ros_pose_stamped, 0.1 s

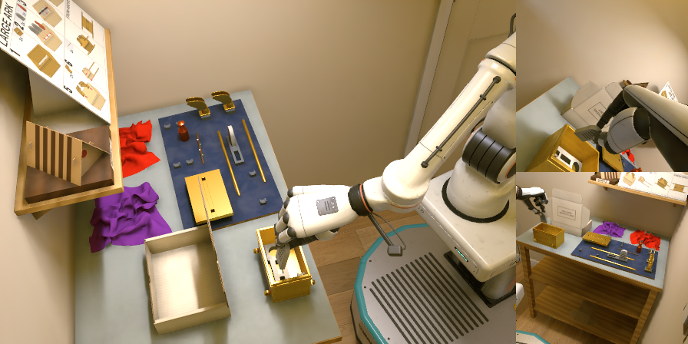R 614 -30 196, 30 -36 -88, 90 -19 38, 0, tips 21 51 177, 23 80 178, 9 64 89, -15 61 79, -31 59 72. Camera 885 507 1136, -25 -61 -76, -89 44 -6
pose: {position: {x: 0.6140, y: -0.0298, z: 0.1964}, orientation: {x: 0.771, y: 0.590, z: 0.008, w: 0.242}}
gripper: {position: 0.0000}
thumb: {thumb_x: 0.0214, thumb_y: 0.0512, thumb_z: 0.1769}
index: {index_x: 0.0227, index_y: 0.0797, index_z: 0.1784}
middle: {middle_x: 0.0090, middle_y: 0.0642, middle_z: 0.0891}
ring: {ring_x: -0.0147, ring_y: 0.0611, ring_z: 0.0795}
little: {little_x: -0.0311, little_y: 0.0593, little_z: 0.0724}

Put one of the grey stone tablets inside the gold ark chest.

pose: {position: {x: 0.6171, y: -0.0188, z: 0.1879}, orientation: {x: 0.771, y: 0.590, z: 0.011, w: 0.239}}
thumb: {thumb_x: 0.0225, thumb_y: 0.0598, thumb_z: 0.1746}
index: {index_x: 0.0240, index_y: 0.0726, index_z: 0.1756}
middle: {middle_x: 0.0089, middle_y: 0.0636, middle_z: 0.0891}
ring: {ring_x: -0.0151, ring_y: 0.0616, ring_z: 0.0790}
little: {little_x: -0.0303, little_y: 0.0591, little_z: 0.0728}
